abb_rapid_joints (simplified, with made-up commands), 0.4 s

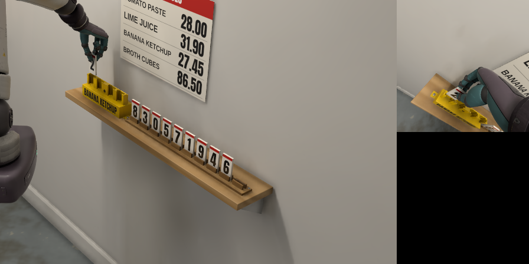R joints -93 31 -27 86 -13 33 41, 275 554 996, 2 0 -100, 76 65 2, 3, tips 16 37 125, 24 56 126, 7 55 126, -10 40 64, -21 39 58. Torso joints 627. Camera 409 -1344 1737, 11 88 -47, 99 -8 8
MoveAbsJ [-93.0,30.7,-26.7,86.5,-12.7,33.4,41.4], v10, fine, tool0;
g_MoveTo 3.2;
Set_thumb [15.5,37.2,124.9];
Set_index [24.1,55.8,125.9];
Set_middle [6.8,54.9,125.6];
Set_ring [-10.0,39.9,64.4];
Set_little [-21.4,39.4,57.9];
Set_torso [626.7];

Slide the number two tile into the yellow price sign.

MoveAbsJ [-93.7,31.8,-27.8,87.3,-11.9,31.9,41.7], v30, fine, tool0;
g_MoveTo 0.3;
Set_thumb [15.9,40.9,123.9];
Set_index [23.8,54.5,125.5];
Set_middle [6.2,52.9,125.1];
Set_ring [-10.0,40.0,64.2];
Set_little [-21.1,39.3,57.8];
